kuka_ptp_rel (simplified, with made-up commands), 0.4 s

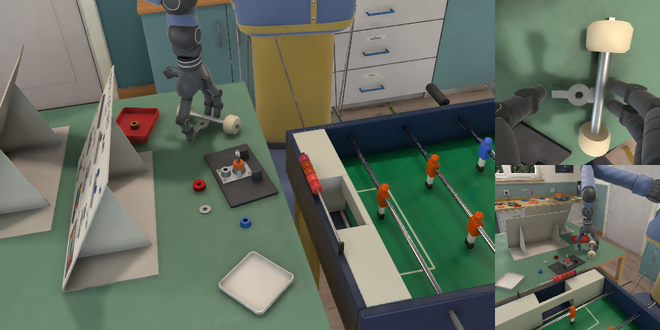R joints 115 51 -126 130 -68 5 12, 564 -283 795, -5 3 -100, -88 47 6, 89, tips 0 -56 177, 15 55 178, -15 55 178. Torso joints 564. Base. Camera 1699 -80 1576, -77 -6 -64, -2 100 -6

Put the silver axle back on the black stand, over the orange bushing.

PTP_REL {A1 -0.07, A2 -0.01, A3 0.00, A4 -0.04, A5 0.02, A6 -0.04, A7 -0.02}
GRIP(79.2)
SET_thumb({thumb_x 0.0, thumb_y 4.3, thumb_z 0.0})
SET_index({index_x 0.0, index_y -5.1, index_z 0.2})
SET_middle({middle_x 0.0, middle_y -6.0, middle_z 0.0})
